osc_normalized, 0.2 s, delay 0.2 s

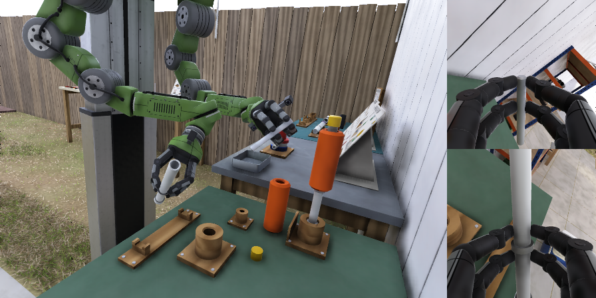R 404 -171 140, 22 -73 -64, -71 -57 41, 15, tips 18 -14 146, 18 17 146, -18 17 146, -18 -15 146. L 603 -11 316, 75 -66 0, -44 -49 75, 6, tips 18 11 146, 18 -12 146, -18 -11 146, -18 11 146. Base. Camera 853 -514 418, -60 74 -29, 76 65 9

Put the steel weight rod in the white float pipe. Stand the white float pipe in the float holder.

[0.030, -0.022, 0.035, -0.295, 0.006, 0.200, 1.00, 0.000, 0.000, 0.000, 0.000, 0.000, 0.000, 0.000, 0.000, 0.000, 0.000, 0.000, 0.000, -0.048, -0.062, -0.033, -0.012, 0.015, -0.036, 1.00, 0.000, 0.000, 0.000, 0.000, 0.000, 0.000, 0.000, 0.000, 0.000, 0.000, 0.000, 0.000, 0.000, 0.000, 0.000]
